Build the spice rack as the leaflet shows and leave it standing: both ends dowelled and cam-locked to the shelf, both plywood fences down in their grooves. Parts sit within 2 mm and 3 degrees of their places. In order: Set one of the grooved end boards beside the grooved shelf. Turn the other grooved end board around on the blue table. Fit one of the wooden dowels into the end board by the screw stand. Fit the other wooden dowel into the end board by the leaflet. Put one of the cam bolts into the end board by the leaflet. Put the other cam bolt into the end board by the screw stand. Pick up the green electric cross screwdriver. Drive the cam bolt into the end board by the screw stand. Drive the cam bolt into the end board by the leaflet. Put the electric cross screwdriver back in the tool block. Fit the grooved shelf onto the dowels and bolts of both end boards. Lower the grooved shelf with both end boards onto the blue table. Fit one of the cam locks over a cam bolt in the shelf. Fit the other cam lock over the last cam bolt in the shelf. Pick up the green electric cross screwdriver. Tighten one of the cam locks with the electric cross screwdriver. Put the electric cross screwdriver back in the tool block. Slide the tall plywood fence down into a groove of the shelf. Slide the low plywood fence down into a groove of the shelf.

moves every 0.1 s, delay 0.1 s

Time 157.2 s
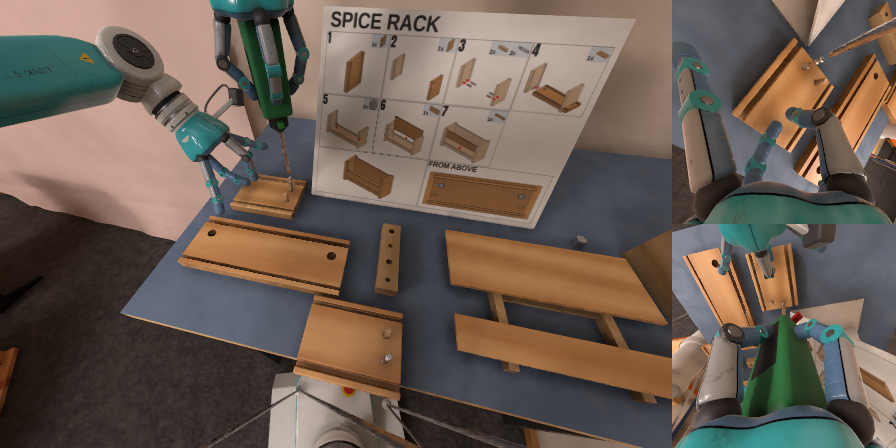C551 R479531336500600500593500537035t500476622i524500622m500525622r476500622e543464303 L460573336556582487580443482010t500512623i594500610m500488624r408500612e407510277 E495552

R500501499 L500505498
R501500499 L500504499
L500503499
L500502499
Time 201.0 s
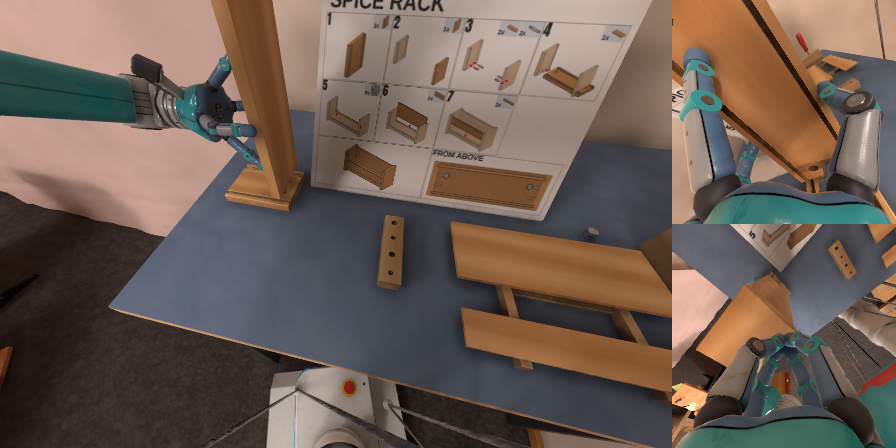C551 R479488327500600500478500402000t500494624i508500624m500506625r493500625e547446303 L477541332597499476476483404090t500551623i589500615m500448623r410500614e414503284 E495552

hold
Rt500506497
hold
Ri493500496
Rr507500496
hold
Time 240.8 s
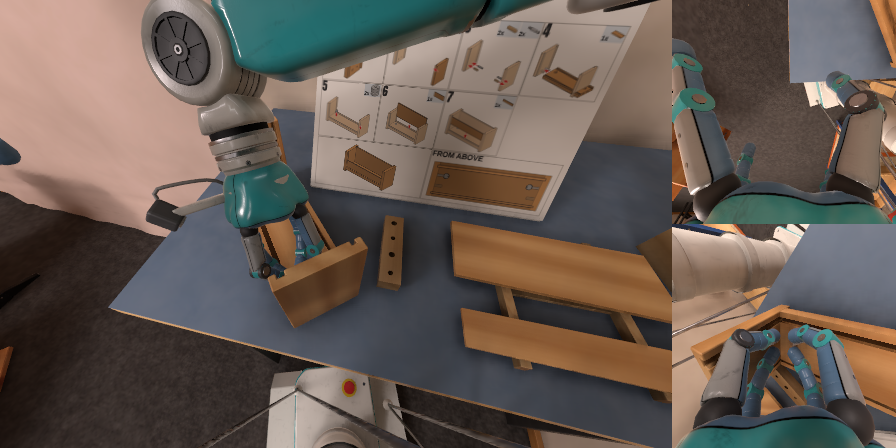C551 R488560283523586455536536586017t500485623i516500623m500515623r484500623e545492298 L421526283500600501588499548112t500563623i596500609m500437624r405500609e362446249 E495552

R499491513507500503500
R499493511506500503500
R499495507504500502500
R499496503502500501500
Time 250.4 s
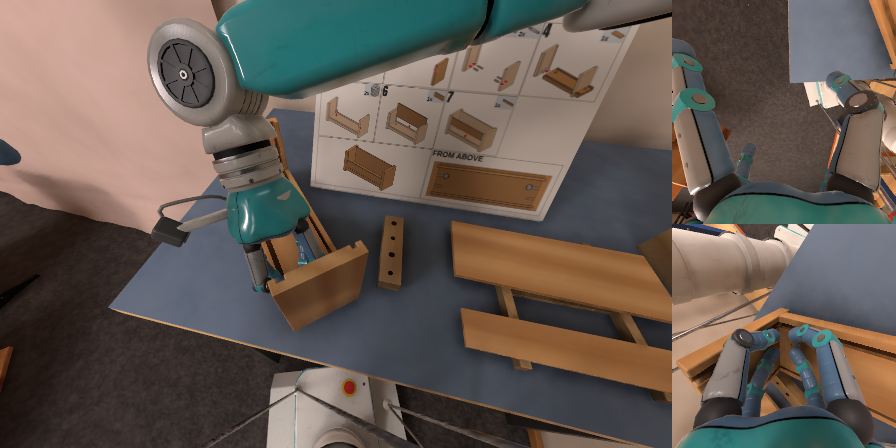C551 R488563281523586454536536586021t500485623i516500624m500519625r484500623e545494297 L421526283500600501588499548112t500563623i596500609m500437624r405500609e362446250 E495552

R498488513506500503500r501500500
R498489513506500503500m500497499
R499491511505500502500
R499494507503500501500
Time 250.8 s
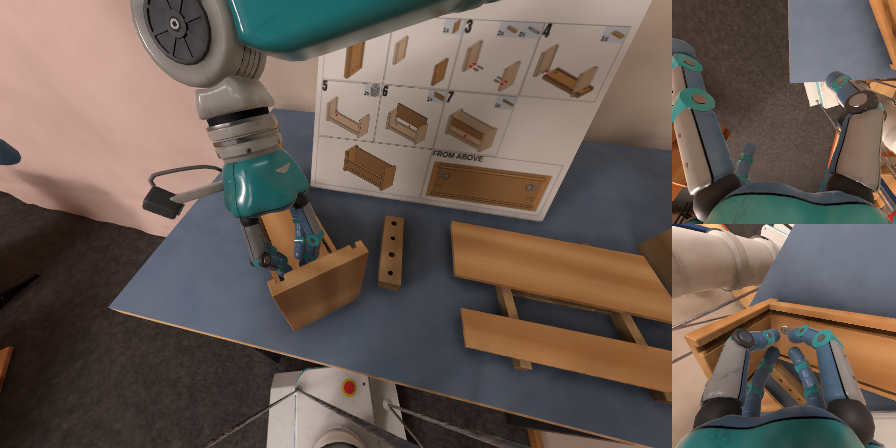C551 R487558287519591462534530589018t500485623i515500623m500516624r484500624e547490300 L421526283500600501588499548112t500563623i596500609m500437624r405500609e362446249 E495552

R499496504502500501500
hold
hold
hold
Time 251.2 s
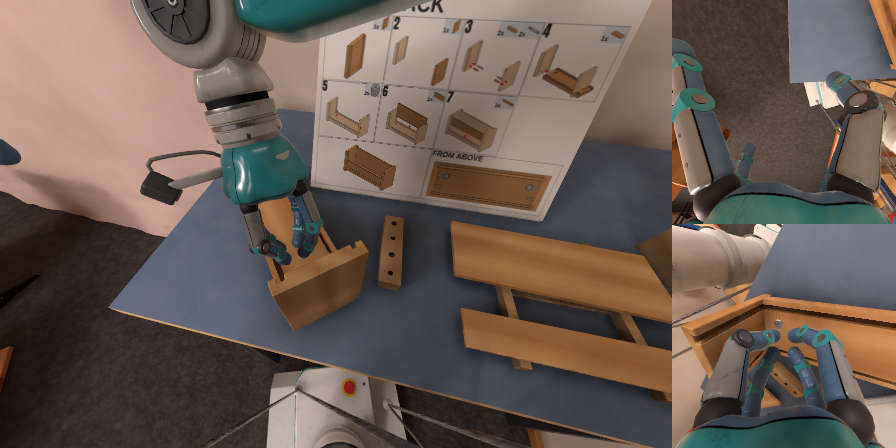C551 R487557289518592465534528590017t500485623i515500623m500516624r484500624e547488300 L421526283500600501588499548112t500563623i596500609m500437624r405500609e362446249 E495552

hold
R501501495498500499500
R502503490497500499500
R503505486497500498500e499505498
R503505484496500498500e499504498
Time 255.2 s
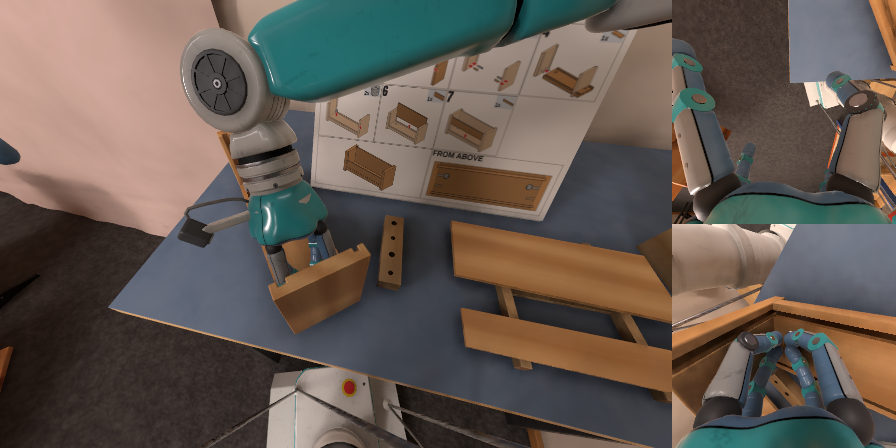C551 R493566282522587456536535587008t500489623i509500622m500511623r489500623e549495298 L421526283500600501588499548112t500563623i596500609m500437624r405500609e362446250 E495552

R501502499
Ri503500502
Ri504500502m500502501
R501501499i505500503
R501497499i506500503m500503502
R500493500
R498488502501500501500i506500503
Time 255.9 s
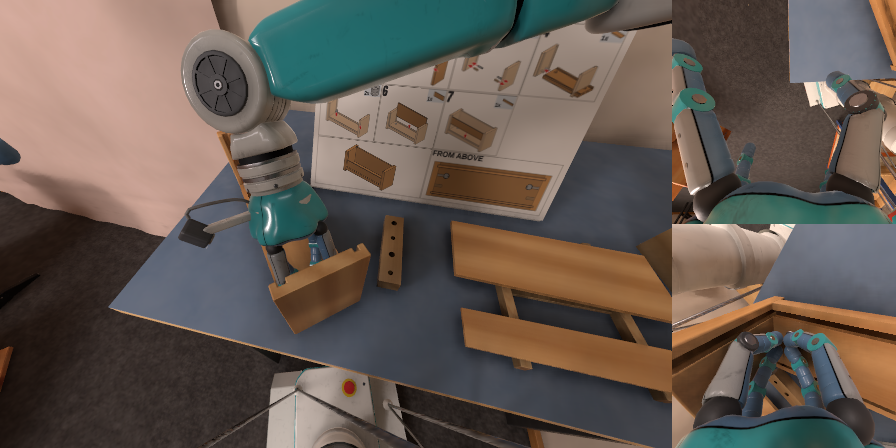C551 R493565282522587456536534587008t500489623i509500622m500511623r489500623e549495298 L421526283500600501588499548112t500563623i596500609m500437624r405500609e362446250 E495552

R495485505503500502500i501500500m500500499
R492485509505500502500i498500499m500499499
R490485511505500502500
R491487509504500502500i498500499
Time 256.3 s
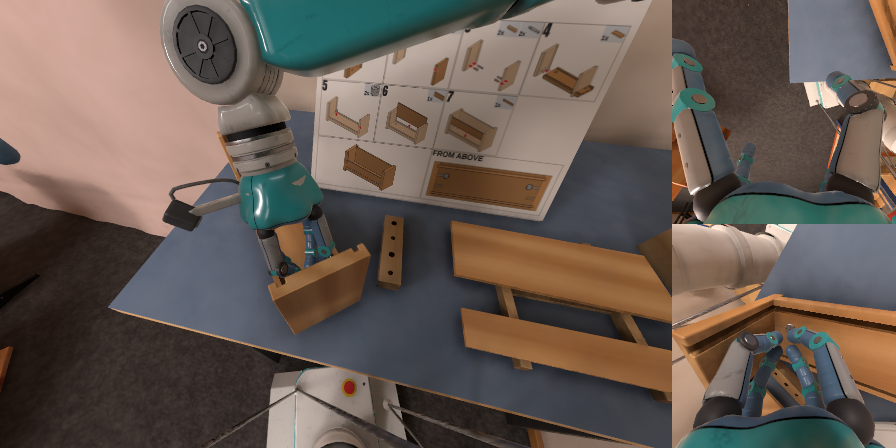C551 R491560284520590460535532588009t500489623i513500624m500512623r489500623e549491300 L421526283500600501588499548112t500563623i596500609m500437624r405500609e362446249 E495552

R493491506504500502500
R497495503
hold
hold
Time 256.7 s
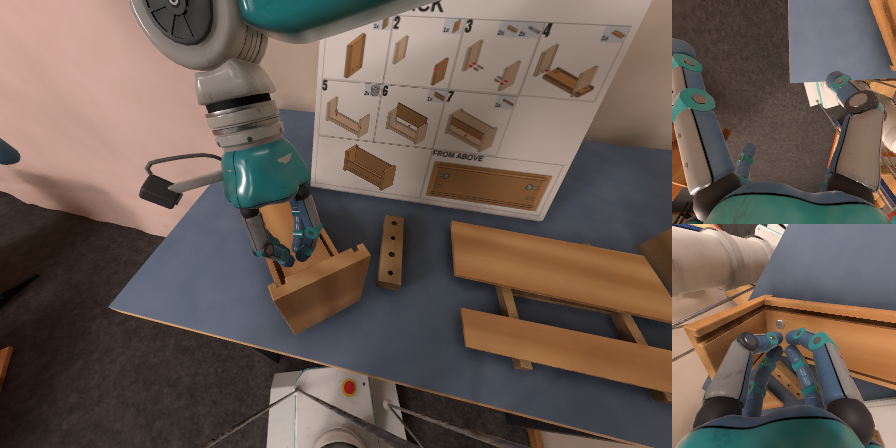C551 R488557288518592465534528590009t500489623i512500623m500511623r489500623e548488301 L421526283500600501588499548112t500563623i596500609m500437624r405500609e362446249 E495552

hold
hold
R502502496499500499500t500505500i495500500m500495500r505500500
R504505492497500499500
R505508489496500498500t500505500i495500500m500495500r506500500
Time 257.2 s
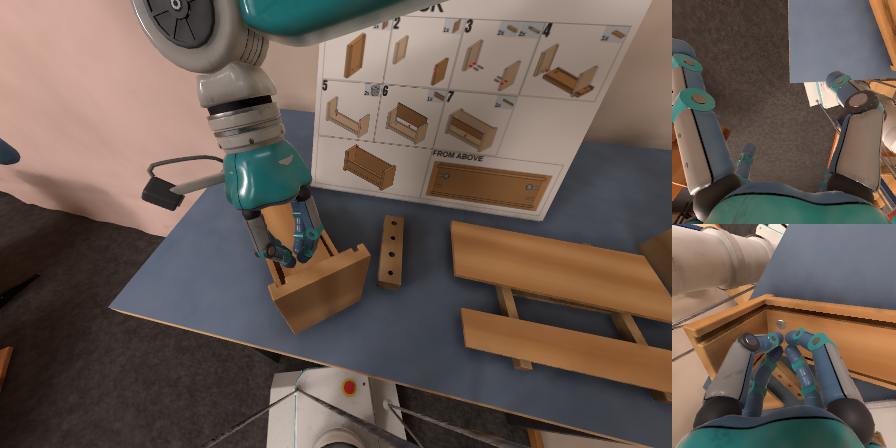C551 R488557287518591463535529589005t500491623i510500624m500510623r490500624e548488300 L421526283500600501588499548112t500563623i596500609m500437624r405500609e362446249 E495552

R506509488496500498500t500505500i494500500m500494500r506500500e499506498
R505509489496500498500t500503498i496500498m500496498r505500498
R504508492496500498500t500506497i492500496m500492496r508500496
R503508495t500507496i491500495m500492495r509500495
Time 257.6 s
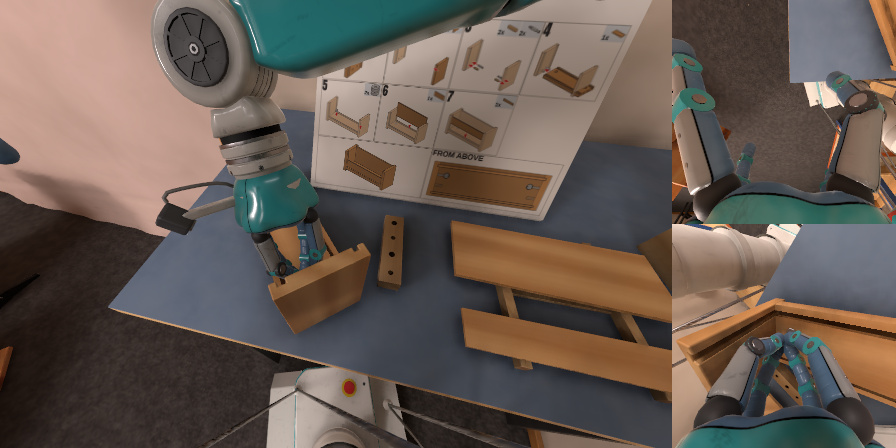C551 R490561282521588458536533587001t500493624i508500625m500507624r492500625e548491299 L421526283500600501588499548112t500563623i596500609m500437624r405500609e362446249 E495552

R501507497t500507497m500492496
R500505499
R500504499
R500503499
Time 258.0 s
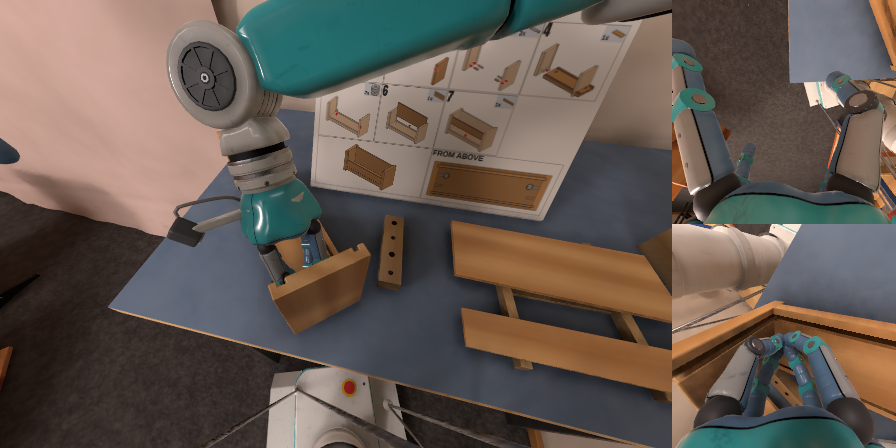C551 R491565281522587457536534587000t500494624i507500624m500507624r493500624e548494298 L421526283500600501588499548112t500563623i596500609m500437624r405500609e362446249 E495552

R500503499t500506497
R500504500r508500496
R501505500t500505497i493500497m500493497
R501505500i494500497m500494497
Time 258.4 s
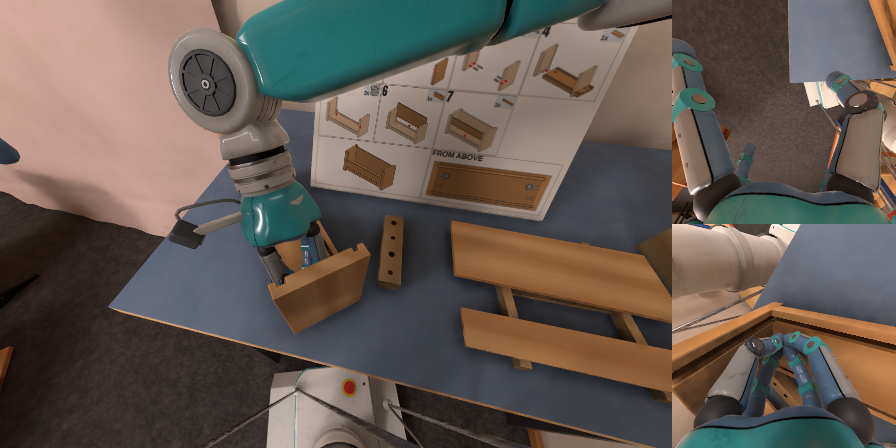C551 R491565281522587457536534587000t500494624i506500623m500506623r493500624e547494298 L421526283500600501588499548112t500563623i596500609m500437624r405500609e361446250 E495552

R501506500
hold
Rt500505497i495500497m500495497r507500496
hold
hold
Ri496500498m500496498
Rt500504497
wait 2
R501506500i497500498m500497498
R501507500t500504498
R501507500
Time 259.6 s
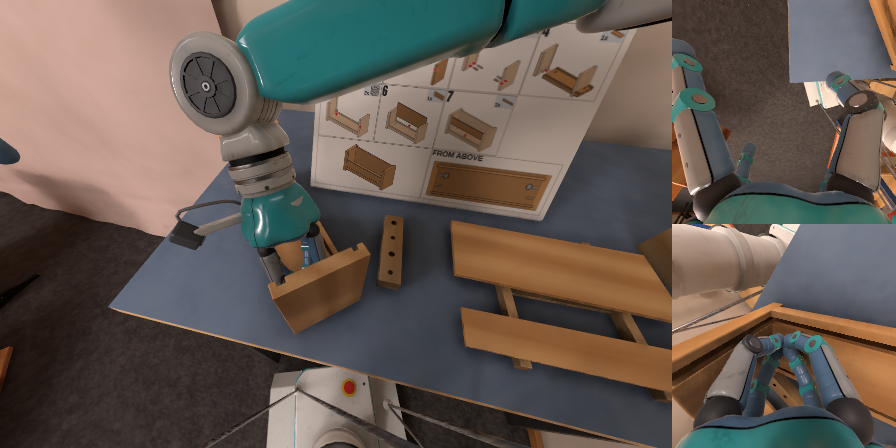C551 R491566281521587456536535587000t500493623i506500622m500506622r493500624e547495298 L421526283500600501588499548112t500563623i596500609m500437624r405500609e361446250 E495552

R501508500i498500499r506500496
Rm500498500
Rm500498500
Rt500503498i499500500m500499500
hold
Rt500501500i506500503m500505503r502500500
Rt500501500m500506503
Rt500501500i507500503
hold
R502506501t500494499i513500503m500513503r494500499
R502503501t500489499i517500504m500517504r491500499
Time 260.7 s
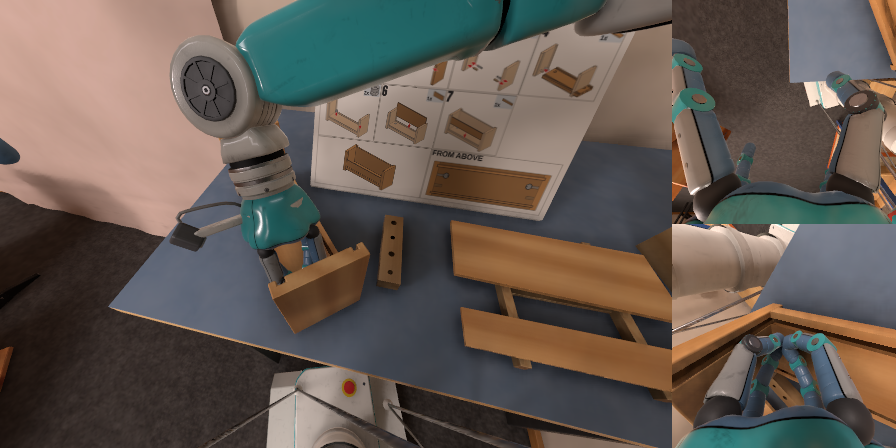C551 R491566281522587457535534587001t500492624i506500620m500506620r491500625e547495298 L421526283500600501588499548112t500563623i596500609m500437624r405500609e361446250 E495552

R501499501i518500505m500519505
R501495501t500494500i518500506m500519506
R501491501i512500505r498500500
R499488504502500501500t500501501i507500504m500509504
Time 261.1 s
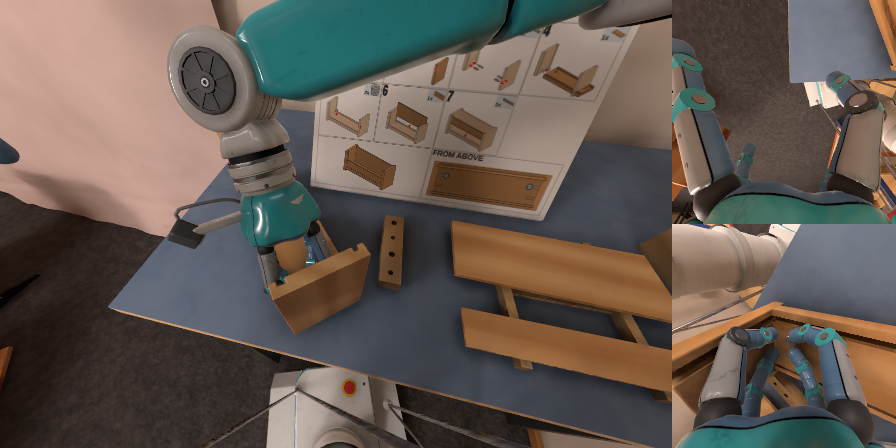C551 R491565281521588457536534587023t500482623i519500623m500519623r483500624e548494298 L421526283500600501588499548112t500563623i596500609m500437624r405500609e362446249 E495552

R496486507504500502500i500500501m500501501
R494485510505500502500t500502500i495500499m500494499r501500500
R494486511505500502500i494500498m500492498
R496488509504500502500i495500498
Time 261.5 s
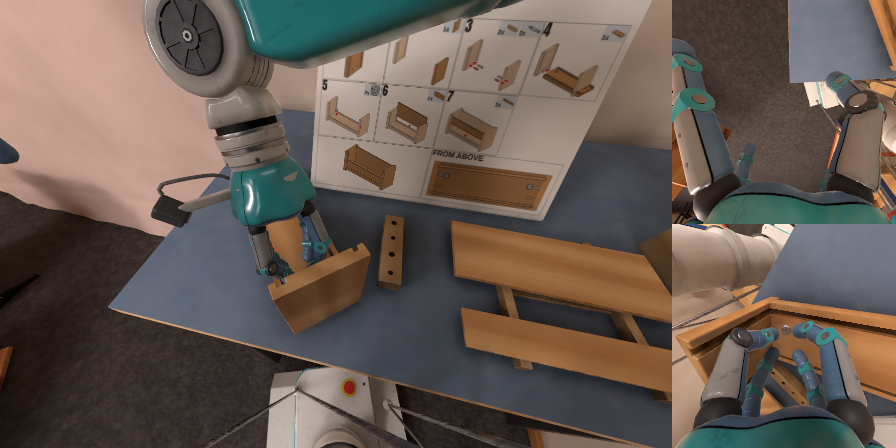C551 R489559285519591462535530589025t500483623i521500625m500522625r484500623e548490300 L421526283500600501588499548112t500563623i596500609m500437624r405500609e362446249 E495552

R497491506503500502500i496500499m500496499
hold
Rt500501500m500498500
R500499499
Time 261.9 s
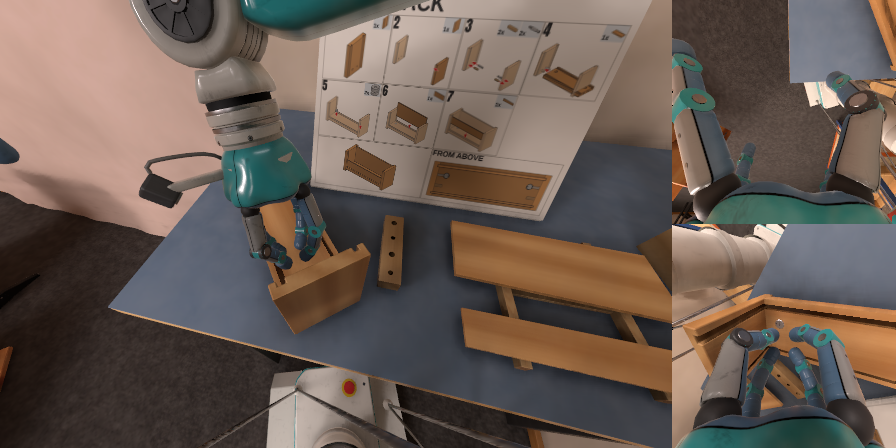C551 R488556288517592465534527590019t500484623i517500623m500517623r484500623e548488301 L421526283500600501588499548112t500563623i596500609m500437624r405500609e362446249 E495552

Ri499500500m500499500
Rm500499500r501500500
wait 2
R496484509t500495500i505500500m500505500r495500500
R492468519
R492458527500501500500
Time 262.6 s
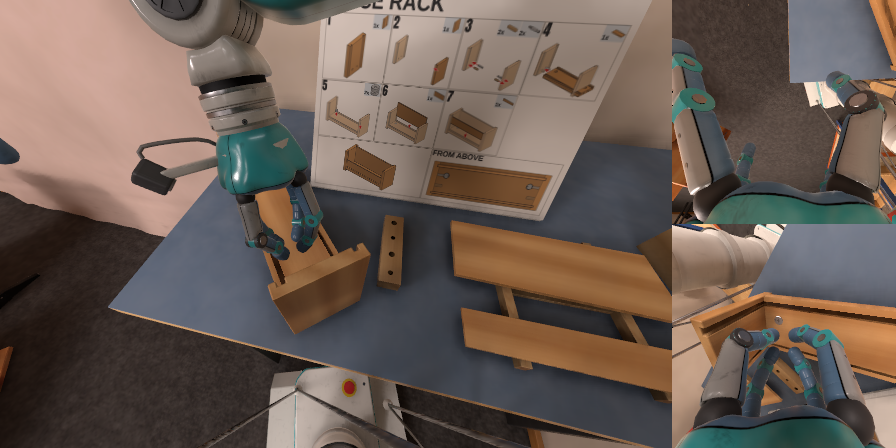C551 R487552290517592465534527590021t500482623i517500623m500517623r483500623e548486301 L421526282500600501588499548112t500563623i596500609m500437624r405500609e361446249 E495552

R497456531501502500500e499472506
R509459535504507500500e511470510
R521463538507511501500
R528466540508512501500
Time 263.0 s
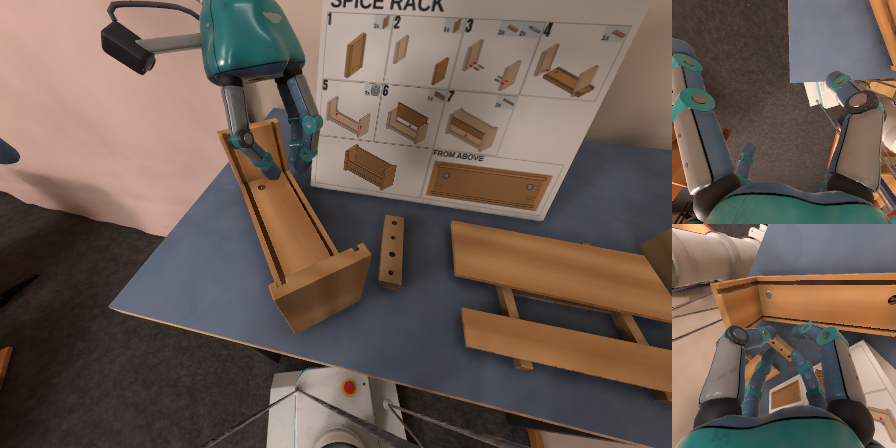C551 R488534305515594468541524588027t500480623i521500623m500521623r480500624e549474304 L421526282500600501588499548112t500563623i596500609m500437624r405500609e362446249 E495552

R532467541508513501500
R532468541508514501500
R532469540508513501500
R532468540508513501500
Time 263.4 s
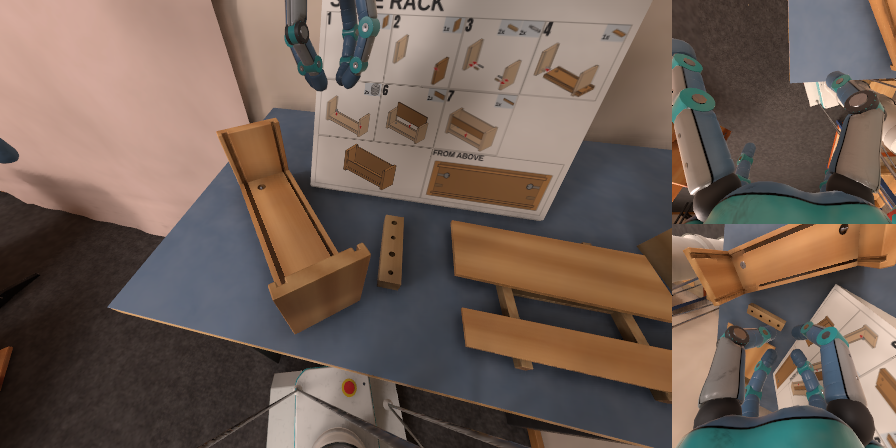C551 R502520323507597477557514581028t500480623i521500623m500521623r480500624e564464308 L421526283500600501588499548112t500563623i596500609m500437624r405500609e362446249 E495552

R532468541508513501500
R532468541508513500500
R532467541508513500500
R532468540508513501500e513480498
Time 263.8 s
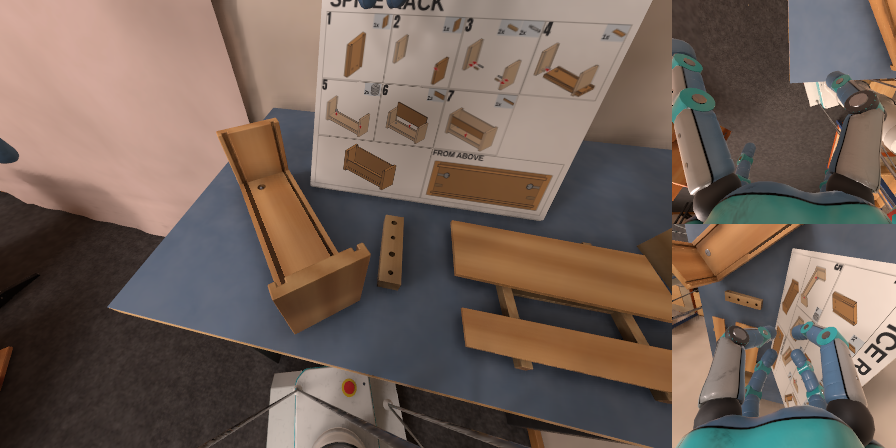C551 R516506342503599488572506569028t500480623i521500623m500521623r480500624e574456308 L421526283500600501588499548112t500563623i596500609m500437624r405500609e361446249 E495552

R530470538508513501500
R525475531506510501500
R517483521504507500500
R509490511503504500500
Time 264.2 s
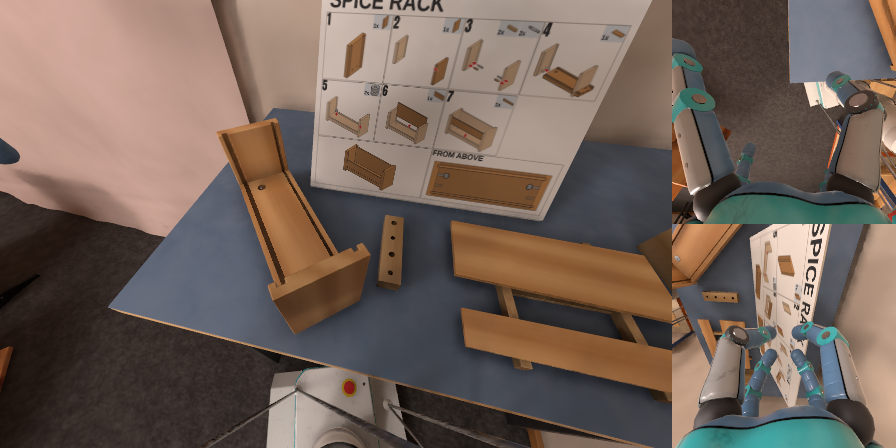C551 R528495357500600498583502556028t500480623i521500623m500521623r480500624e579449307 L421526283500600501588499548112t500563623i596500609m500437624r405500609e361446249 E495552

R503495504
hold
R500498499
hold
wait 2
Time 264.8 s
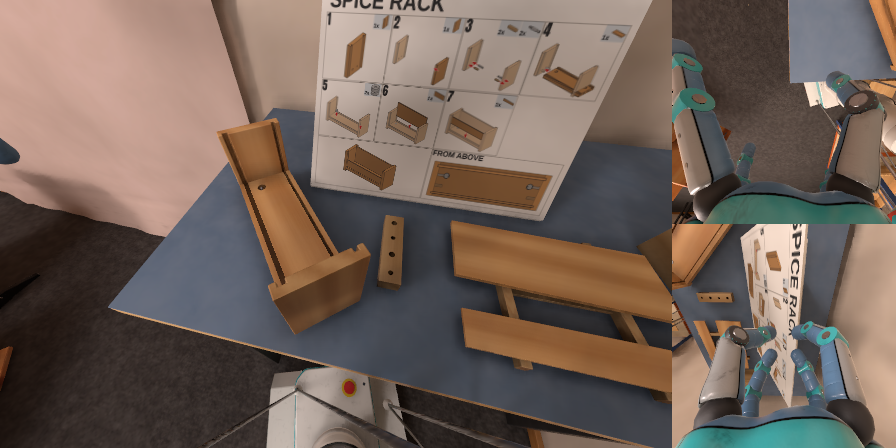C551 R530493360500600500584500554028t500480623i521500623m500521623r480500624e579448307 L421526283500600501588499548112t500563623i596500609m500437624r405500609e362446249 E495552

hold
R501499498 B500500501
R502499498 L500499498 B500500503
L499499498 B501500504
R502499498500501500500 L498499497500499500500 B501500507
R502499497 L498499496 B501500508
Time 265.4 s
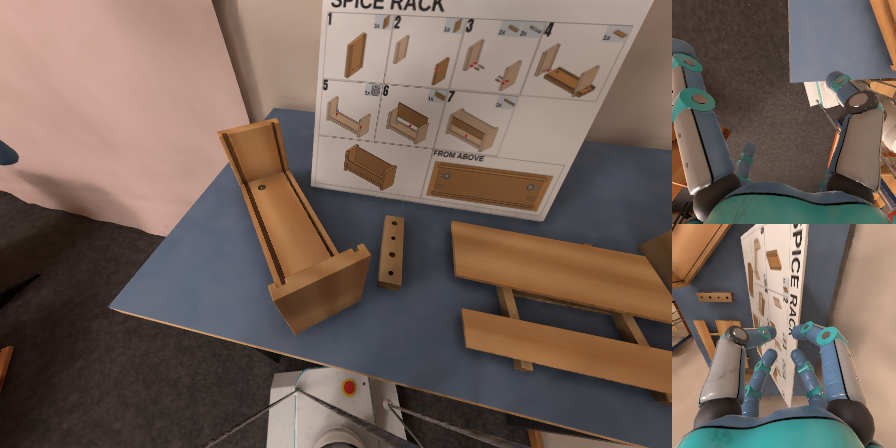C551 R530493359500600500584500554028t500480623i521500623m500521623r480500624e580448307 L421526282500600501588499548112t500563623i596500609m500437624r405500609e361446249 E495552

R504498496 L498498495 B501500509
R506497496500501500500 L498498497 B501501510
R507498496500502500500 L498499498500499500500 B502501511
R508499495500502500500 L499499498 B502502512
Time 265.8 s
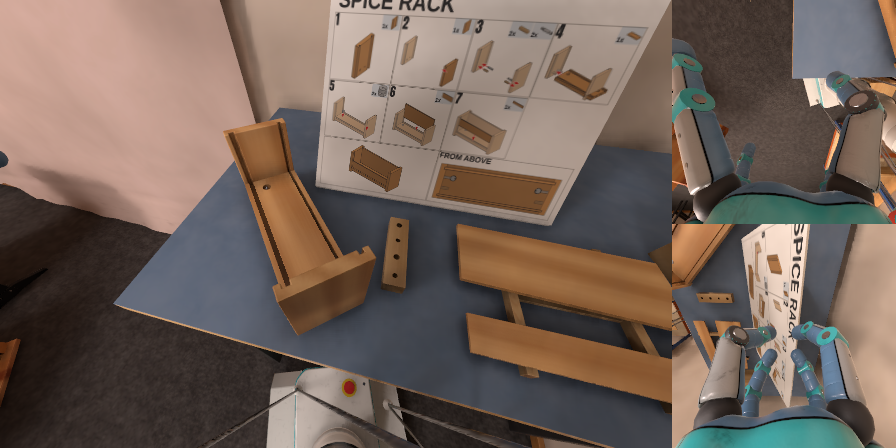C551 R532493358500600500585500553028t500480623i521500623m500521623r480500624e582448306 L420526281500600501587499549112t500563623i596500609m500437624r405500609e361446247 E495552

R509499495500502500500 L499499498 B502502513
R511498494500502500500 L498498498 B502503513
R512498493500502500500 L498498498 B502503514
R513499493500503500500 L498499498 B503504515
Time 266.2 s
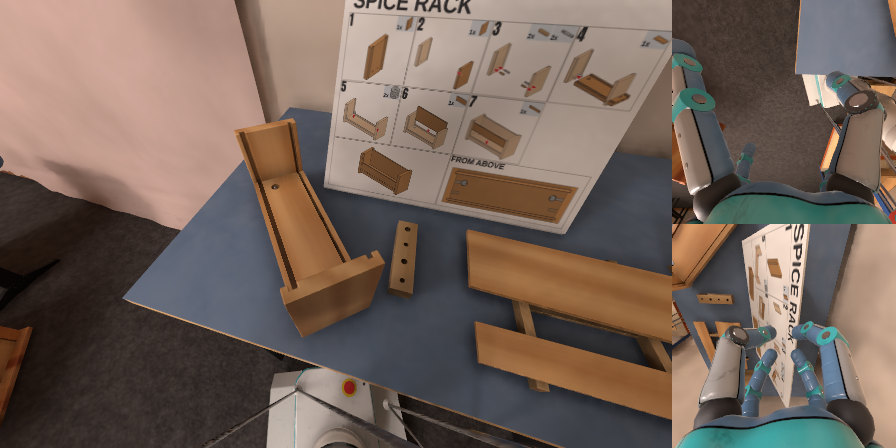C551 R536493356500600500587500550028t500480623i521500623m500521623r480500624e587448305 L419526281500600501587499550112t500563623i596500609m500437624r405500609e360446246 E495552

R513499493500503500500 L498499498500499500500 B503505515
R514499492500503500500 L498499499 B503506515
R515498490500503500500 L499498498 B503506517
R515498490500503500500 L498498497 B503507517
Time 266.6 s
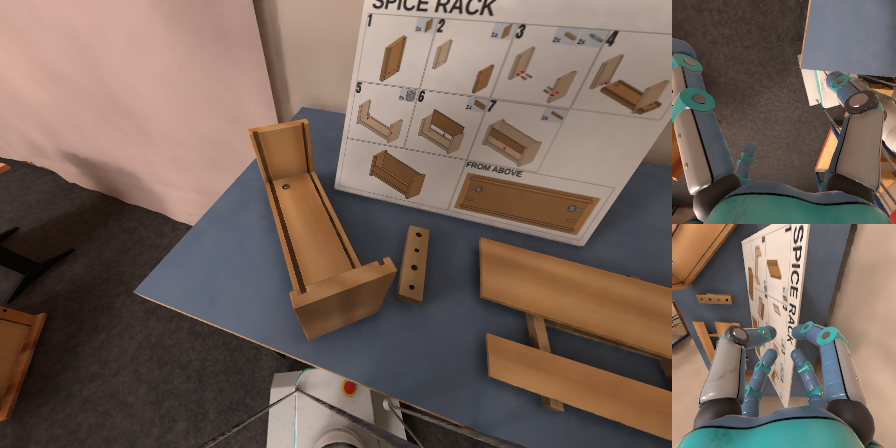C551 R542494353500600500589500546028t500480623i521500623m500521623r480500624e594448303 L419526280500600501586499551112t500563623i596500609m500437624r405500609e360446245 E495552

R516498490500504500500e517496493 L497499497 B504508519
R515498490500504500500 L497499497 B505508521
R516498490500504500500 L497499498500499500500 B505509520
R518499489500504500500 L498499499 B506510520
